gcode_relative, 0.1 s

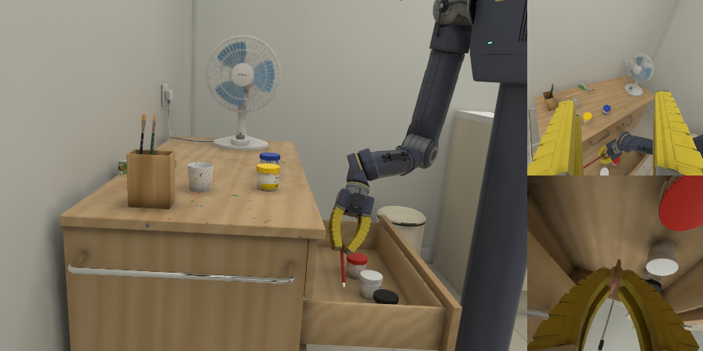R 487 -89 626, 44 35 -83, -84 50 -23, 11. L 463 5 1248, 40 -88 -25, -84 -46 29, 110. Camera 1117 727 1060, -42 -87 -24, -90 42 5

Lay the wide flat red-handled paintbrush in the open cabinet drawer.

T1 G91 G1 X3.5 Y-1.9 Z-18.2 A1.1 B0.6 C-0.6 S8.8
